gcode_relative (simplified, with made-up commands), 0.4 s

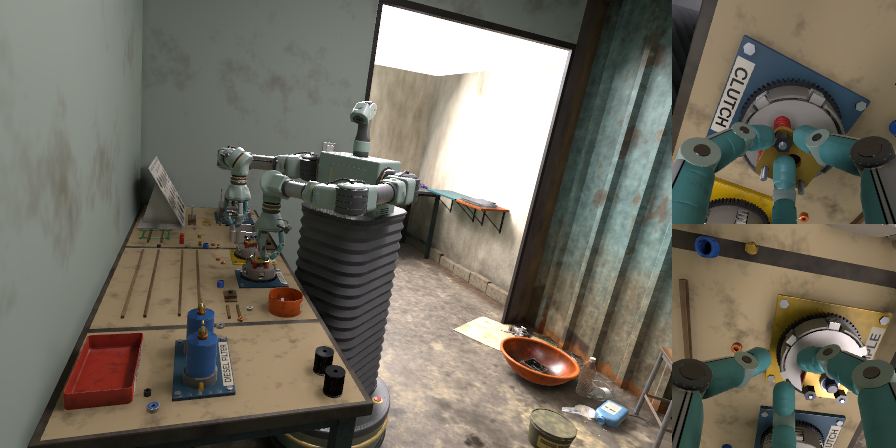R 350 -311 132, 0 1 -100, -57 82 1, 23, tips 0 -20 147, 17 10 147, -17 10 147. L 437 -51 96, 0 0 -100, 93 37 0, 18, tips 0 17 147, 15 -9 147, -15 -8 147. Base. Camera 1381 847 550, -80 -55 -24, -58 80 13

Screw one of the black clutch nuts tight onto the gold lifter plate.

T2 G91 G1 X-0.1 Y0.2 Z-0.7 A0.0 B0.0 C0.5 S0.0
T2 M100 (thumb) 0.0 -7.5 -1.8
T2 M100 (index) -8.8 5.1 -2.3
T2 M100 (middle) 8.7 5.5 -2.5
